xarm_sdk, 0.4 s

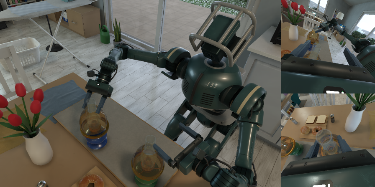R 584 -223 247, 71 34 -62, 44 -90 0, 59. L 485 139 331, -3 -100 -7, -98 2 17, 110. Base. Camera 857 386 880, -52 -56 -64, -76 65 4
right.set_servo_cartesian([583.5, -223.3, 247.4, 180.0, -51.7, 25.9])
right.set_gripper_position(457)
left.set_servo_cartesian([484.8, 139.3, 330.7, 111.8, -79.1, -23.4])
left.set_gripper_position(850)
base.move(0.0, 0.0, 0.0)

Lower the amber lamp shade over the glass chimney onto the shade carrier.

right.set_servo_cartesian([583.1, -222.2, 237.6, 180.0, -51.8, 25.9])
right.set_gripper_position(380)
left.set_servo_cartesian([484.7, 139.3, 330.8, 111.8, -79.2, -23.4])
base.move(0.1, 0.0, 0.0)
